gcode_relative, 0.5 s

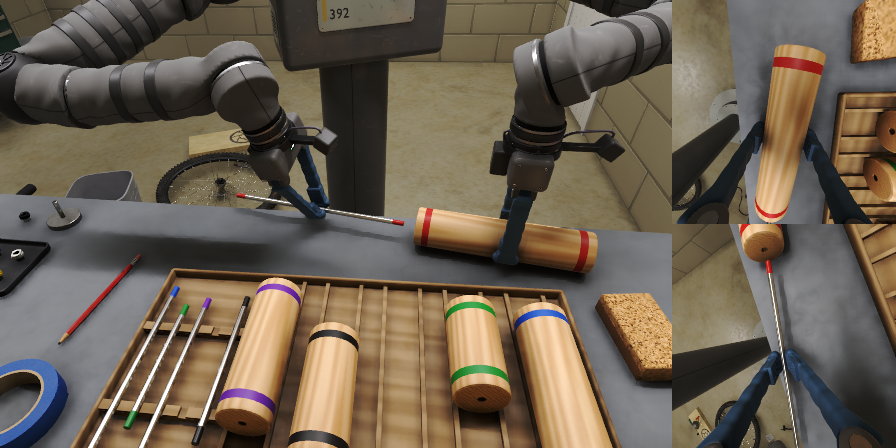R 334 -154 38, -10 35 -93, 82 -50 -27, 6. L 486 107 34, 0 -1 -100, 86 -50 0, 58. Camera 912 -232 475, -76 14 -63, 22 97 -5

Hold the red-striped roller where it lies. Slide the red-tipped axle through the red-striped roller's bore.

T1 G91 G1 X2.5 Y4.8 Z-0.7 A0.0 B0.0 C0.0 S0.0
T2 G91 G1 X0.0 Y0.0 Z0.0 A0.0 B0.0 C0.0 S48.2
